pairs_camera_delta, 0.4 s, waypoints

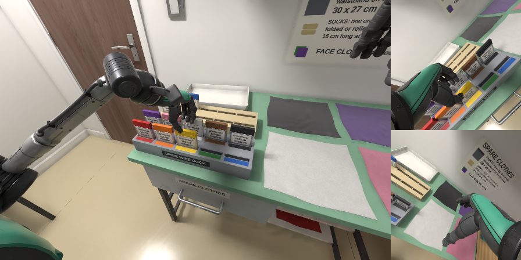R 285 -108 247, 7 75 66, 33 -64 69, 96, tips 15 -12 123, 21 106 124, 4 106 125, -13 107 122, -28 104 102. L -30 -17 457, 13 71 69, -58 62 -53, 31, tips 15 -24 124, 21 -70 125, 4 -70 125, -13 -70 121, -28 -72 109. Base. Head 20 30. Camera 1231, -7 -75 -66

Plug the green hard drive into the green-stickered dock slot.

R: position x=+0 y=+0 z=+0 | L: position x=-52 y=-101 z=+92 rotation rx=+0.8 ry=-3.4 rz=-1.7 grip=+1 thumb thumb_x=+1 thumb_y=+0 thumb_z=+0 index index_x=+1 index_y=+0 index_z=+0 middle middle_x=+0 middle_y=+1 middle_z=+0 ring ring_x=+0 ring_y=+0 ring_z=+0 | base forward=+0 left=+0 turn_left=+0.0
